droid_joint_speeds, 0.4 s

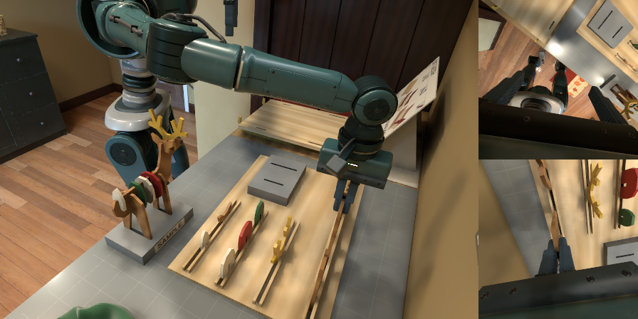R joints 92 55 -105 55 -81 79 -70, 538 -498 155, 0 0 -100, -93 37 0, 6. L joints 136 6 -100 105 -45 77 -91, 284 -51 374, 0 0 -100, 0 -100 0, 110. Torso joints 492. Base. Camera 373 -945 543, -5 83 -56, 100 8 2

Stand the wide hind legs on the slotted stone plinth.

[0.32, 0.12, -0.07, 0.47, -0.02, 0.18, -0.24, 1.00, 0.00, 0.00, 0.00, 0.00, 0.00, 0.00, 0.00, 0.00, 0.001, 0.000, 0.000, 0.000]
